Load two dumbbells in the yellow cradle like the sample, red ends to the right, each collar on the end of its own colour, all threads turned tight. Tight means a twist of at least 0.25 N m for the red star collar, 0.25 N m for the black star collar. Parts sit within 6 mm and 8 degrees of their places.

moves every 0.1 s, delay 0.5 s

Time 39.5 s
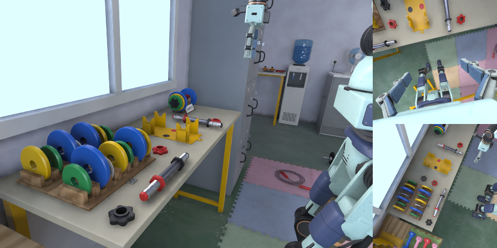C518 R561505485499600500536501593138e618398430

hold
B503500500
B512501500
B525501500
B538502500
B548502499
B556502499
B561502499
B564503500
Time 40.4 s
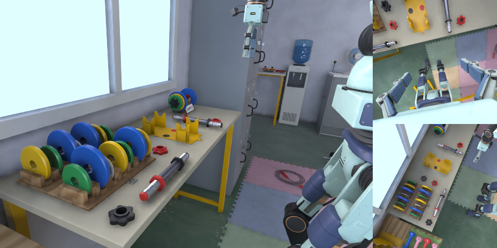C518 R556505486499600500536501593138e614398432

B564503500
B562503500
B558503499
B550502499
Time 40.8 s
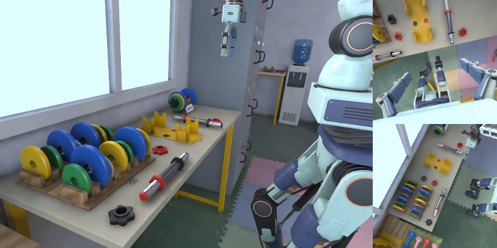C518 R534505494499600500536501593138e592398439

B541502499
B531501500
B519501500
hold
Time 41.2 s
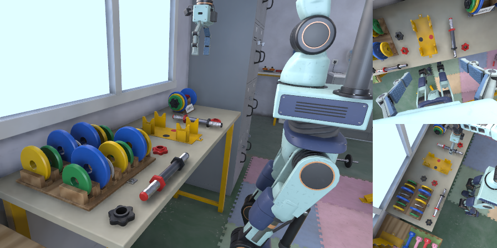C518 R508505503499600500537501593138e566398448

hold
hold
hold
hold
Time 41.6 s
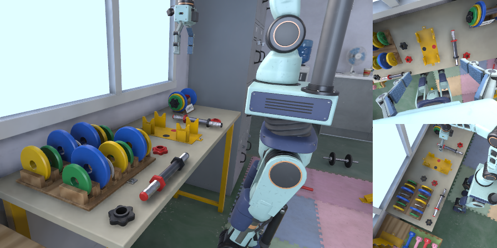C518 R495505508500600500537501593138e552398453

hold
R501501500500500500497
R502505503
R504511506500500500489
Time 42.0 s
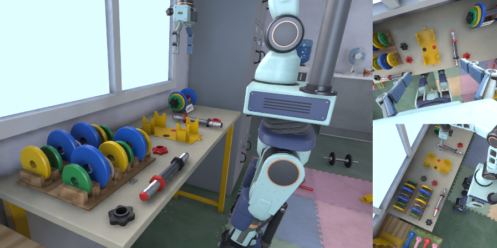C518 R495505508499600500537501593138e553398453

R507521511
R510531515500501500485
R513539519
R514543522500501500483
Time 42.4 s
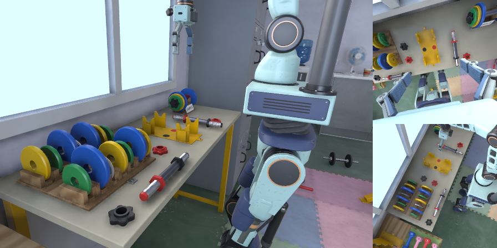C518 R495506508499600500537501593135e552399453

R516545523
R515545523501501500483
R515544522
R515544521501501500483
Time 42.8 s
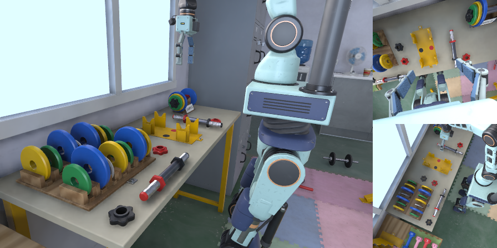C518 R499518514499600499537501593115e545401457

R515544522
R515544522500501500483
R516544522
R515543522501501501486
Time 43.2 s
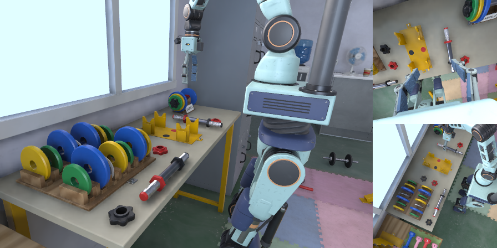C518 R506538524500600499539501592093e535408469

R513540519
R510535516
R506524509
R502514503e495510507
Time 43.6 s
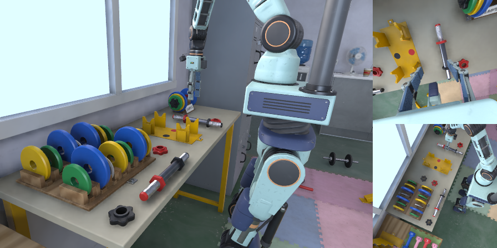C518 R512557534500600499540501592070e529418484

R500507500e495505501
R500504500e497503501
Re499501500
R500500500
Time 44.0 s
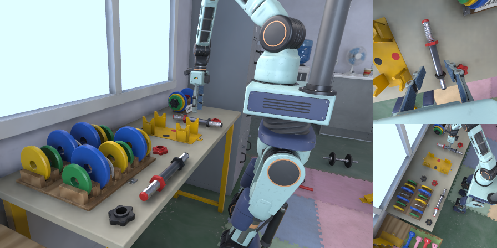C518 R517573541500600500540500591062e528428496

hold
hold
hold
R500506500
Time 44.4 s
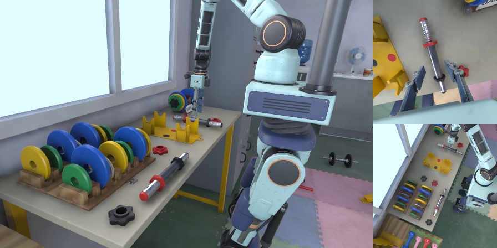C518 R517575541500600500541500591062e526430497

R500514500500500499500
R500523501
R499529501
R499526501
R500517500
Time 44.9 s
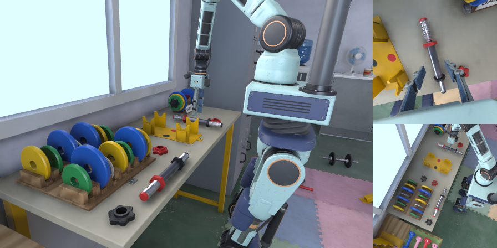C518 R517575541499600500540500591062e526430497

R500508500
hold
hold
R500499500500500500460
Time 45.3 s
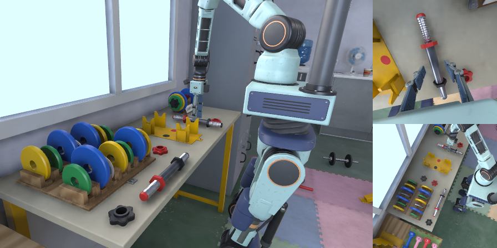C518 R517585541501600500541500591062e524438502

R500499500500500500460
R500500500500500500460
R500500500500500500460
R500500500500500500461
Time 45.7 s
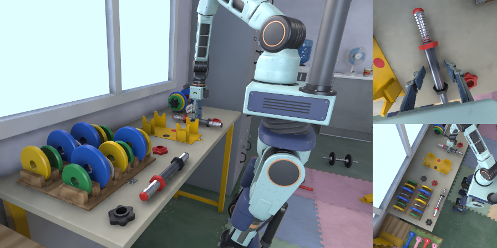C518 R517589541500600500540500591062e524440504

hold
hold
hold
R500494499
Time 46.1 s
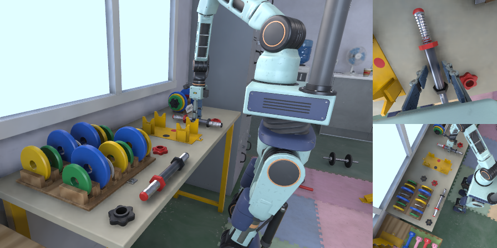C518 R517588541500600500541500591032e524440504

R499486499
R497472500500502500500
R493461497500506500500
R483456491500515500500
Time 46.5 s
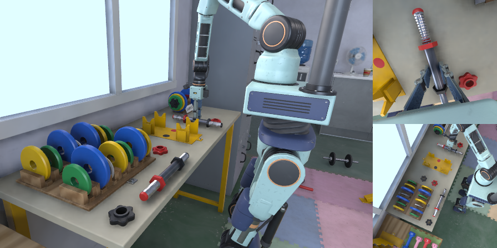C518 R517588541500600500541500591027e524440504

R472461484500524500500
R465472479501529500500
R462481477501532500500
R462483477501533500500
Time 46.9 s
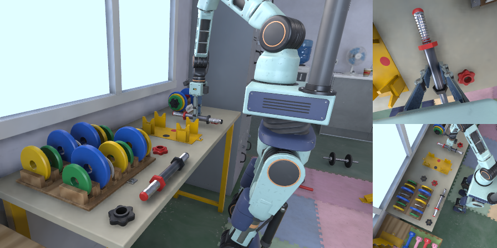C518 R516579540501600500544500590027e524433498

R462483478500532500500
R462484478500532501500
R462484477501533501500
R463483477501533500500
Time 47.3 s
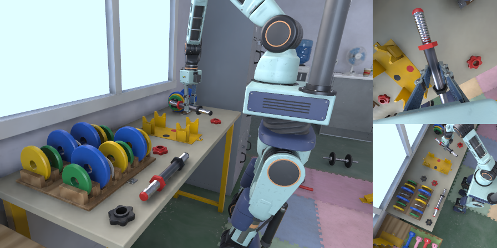C518 R502568532501600499577500564027e515428482

R464484477500532500500
R464487479500531501500
R467493480501528500500
R475508485501521500500e484519482
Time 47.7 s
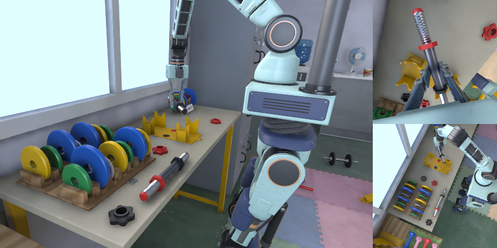C518 R485562522500600499598500518027e507428467

R485521491500513501500
R495520497500506501500
R499510499
R501503500
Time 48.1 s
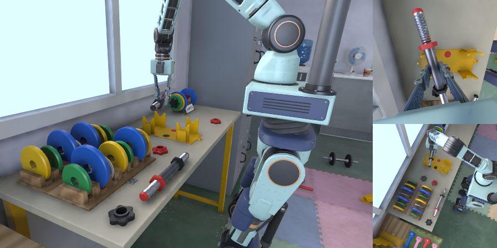C518 R470558513501600499596499471027e501432454

R501500500500500500500
hold
hold
hold
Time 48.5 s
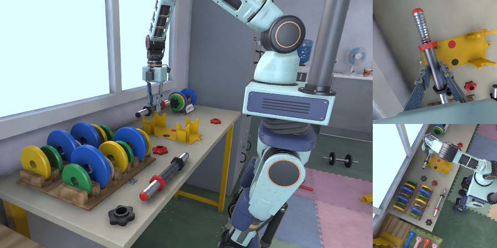C518 R465567510500600499592500460027e496439453

R500496500
hold
hold
hold
hold
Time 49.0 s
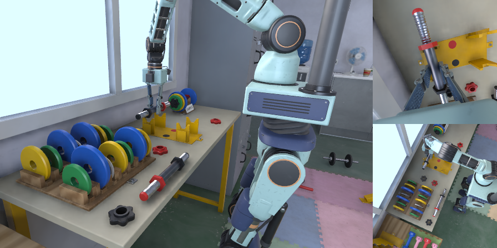C518 R465568510500600499592500460027e496440453

hold
R502496499
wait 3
R500501500
R501507499500501500500
R501511499
R501512499
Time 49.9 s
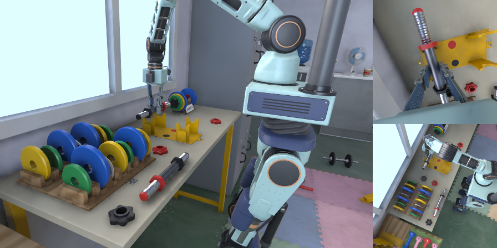C518 R466568510500600499592500460027e496439453

R501510499
R501507500
R501503500
R502504499499500500523
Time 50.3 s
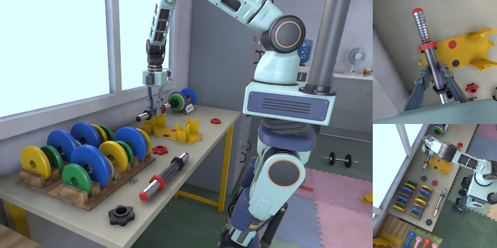C518 R466572510500600499591499459027e495442454

hold
hold
R501501499
hold
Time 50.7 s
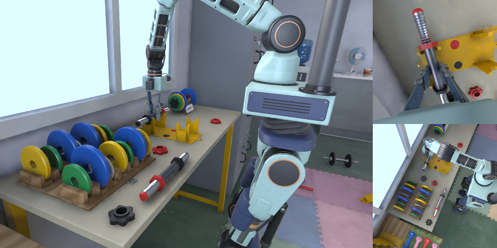C518 R465576510500600499591500459027e494444455

hold
hold
hold
R500494500
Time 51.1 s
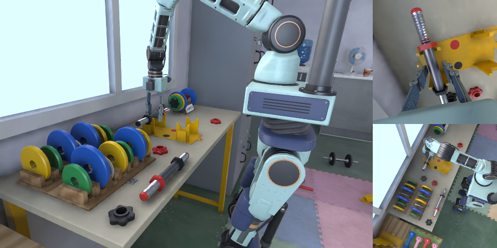C518 R466576510500600498591500459050e493445456

R500485500
R500472499
R501463496
R504464483
R507472467500500500506e516474469
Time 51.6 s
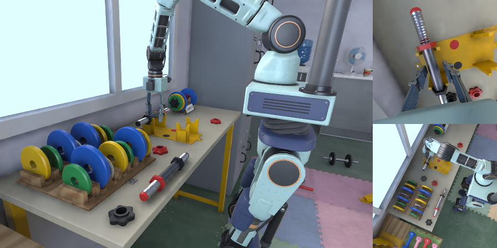C518 R466576510500600498591499459050e494444456

R510486455
R511498450
R512504448500500499500
R512504447
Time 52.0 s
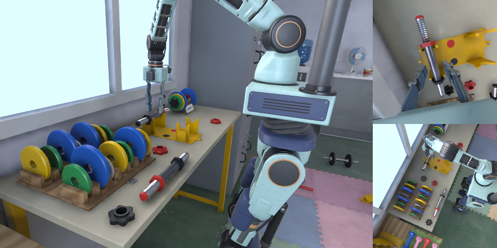C518 R467562507499600498591500459050e499434450

R512504448
R512505448500500500500
R512505448
R511504447500500500506
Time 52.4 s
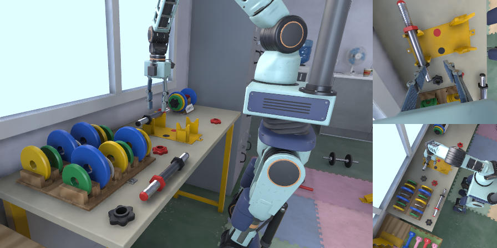C518 R471559486499600499591500459056e505426436

R511504448
R511504449e516498469
R512504448e517499469
R512505447e519499471
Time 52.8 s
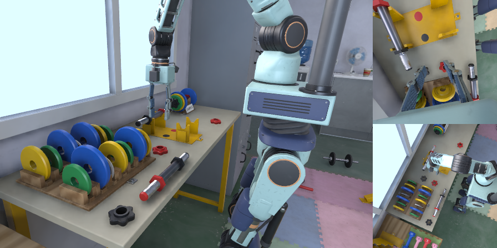C518 R476561463499600499591500459056e512421424

R511504448e520500474
R512504448e520501473
R512504448500499500500e521502473
R511507449e519505474
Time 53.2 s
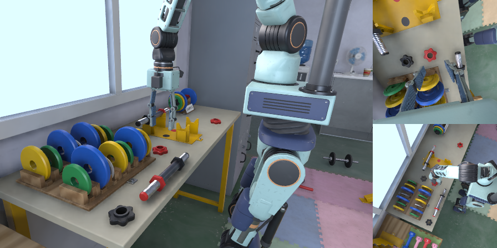C518 R481563440499600500591500459062e520420411

R509515460500500500500e508511479
R506523473
R503521486
R501514495
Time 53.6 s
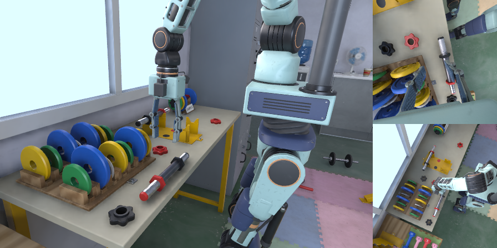C518 R487565417500600500591500459062e529421399

R500508500
R499505501
hold
hold
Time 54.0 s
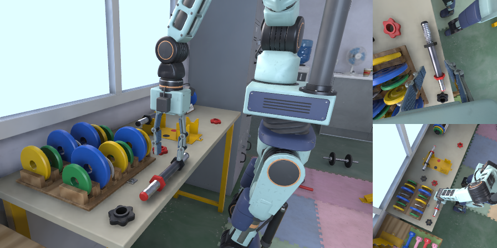C518 R490573404500600501591500459062e530426391

hold
hold
hold
hold
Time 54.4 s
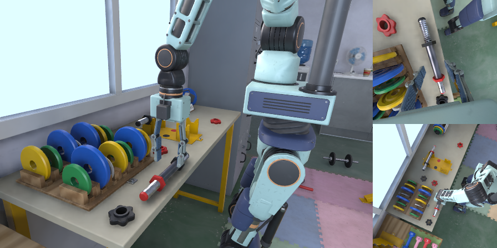C518 R489575404500600500591500459062e527428391

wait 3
R500506501
R500514501
R500524501
R500529502
R501524501
R501517500
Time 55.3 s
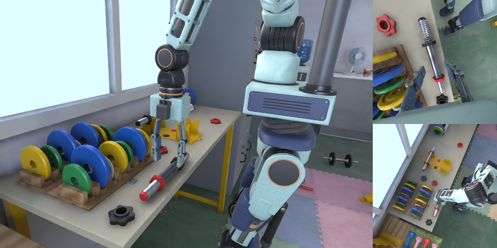C518 R489576404500600500591500459062e526428391

R500508499
R500502500
hold
R500500500500500499460
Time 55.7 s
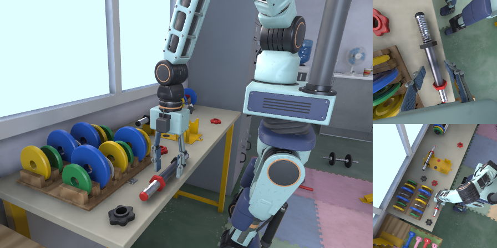C518 R489587405500600500591500459062e518435393

R500500500500500499460
R500500500500500500460
R500500500500500500460
R500500500500500500465
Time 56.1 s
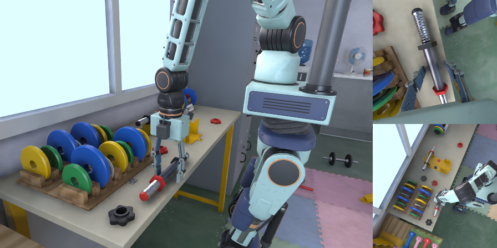C518 R490589405500600500591500459062e516436394

hold
hold
hold
R500493500
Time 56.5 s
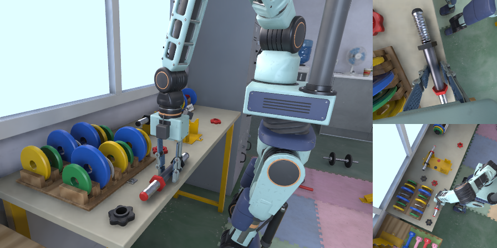C518 R489589405500600500591500459027e516437393

R500486501500499500500
R500473506500494501500
R502462512500487500500
R503468521500478500500
R505481529500470500500
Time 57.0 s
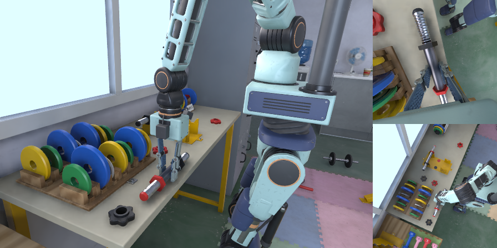C518 R490589405500600500591500459026e516436393

R506490534500467500500
R506490535499466499500e489488539
R507489534499466499500e492490537
R506489534500467500500e495490537
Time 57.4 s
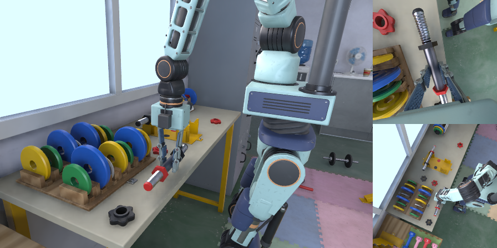C518 R490578408500600500596500473026e522426398

R506489534500466500500e498491537
R506490534500466500500e500493536
R507490533500466500500e502493534
R507490533500466500500e505494532
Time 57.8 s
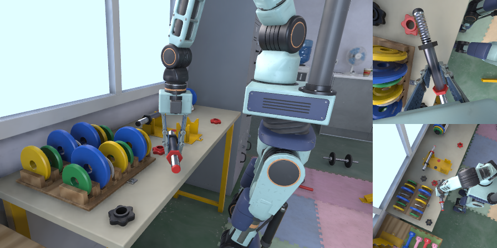C518 R493574423500600500597500523026e517420415

R506489533500466500500e507494530
R506489533501467500500e508495529
R506489533501466500500e510495529
R506490533500466500500e511496528
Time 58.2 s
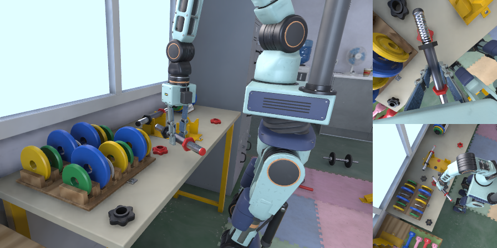C518 R495571438500600500572500569026e516416432

R506489534500466500500e513496528
R506489534500467500500e514496527
R507489534500466500500e515497527
R506489534500466501500e517497526
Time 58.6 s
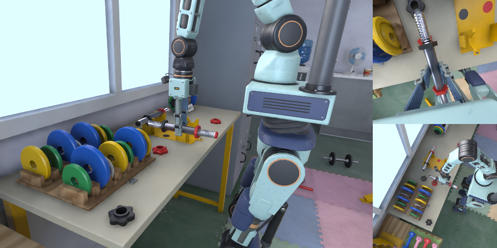C518 R497568452500600500528500596026e519413446

R506489533500466501500e518498525
R506489532501467500500e519499524
R506489533501466500500e520499523
R505492532500468501500e518500522
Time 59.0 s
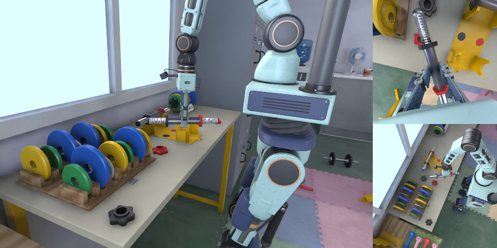C518 R500565467500600499476501597026e525411459

R504502527500474501500e508507523
R504513519500481500500e496513521
R502515509501489500500e490513513
R501510502e491509505
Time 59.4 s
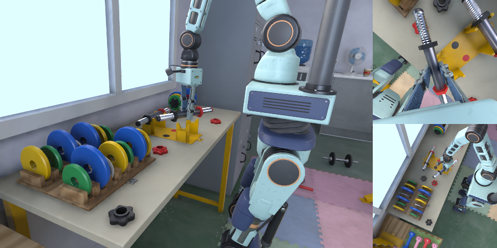C518 R503561482500600500430500572026e533410471

R500504499e495505501
R500501499e498503500
Re499502501
hold
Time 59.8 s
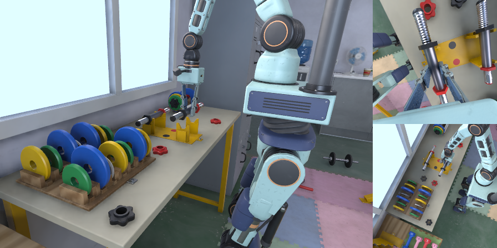C518 R505565492500600499409500542026e532414480

hold
hold
hold
R500501502499499501500
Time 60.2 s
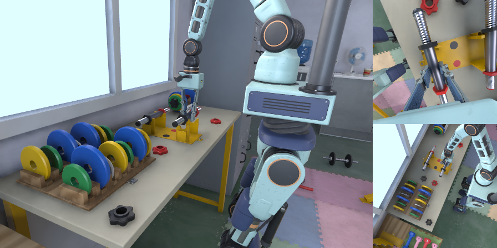C518 R505569492500600500409500541026e530415481

R500506504
R500510504499500500500
R499511502499500500500
R500510500
R501507500
hold
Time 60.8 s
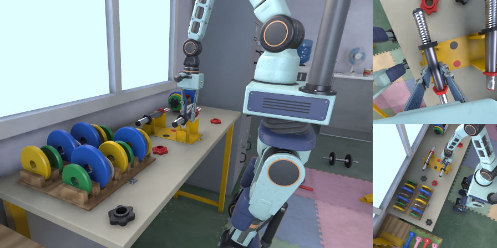C518 R505570493499600500408499540026e530417483

R500502500500500500523
hold
hold
hold
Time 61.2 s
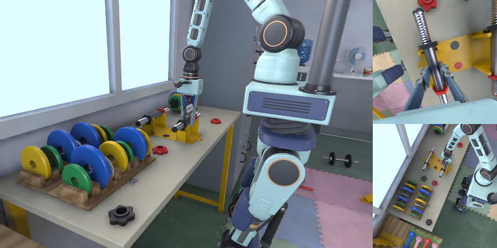C518 R504576494499600498408500540026e526422486

hold
hold
hold
hold
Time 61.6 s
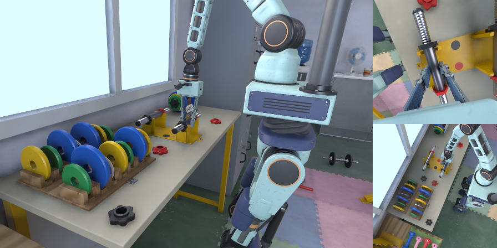C518 R504577494499600498409500540038e526422487

R500494500
R500486500
R500473500
R498464497500500500509
R491462487
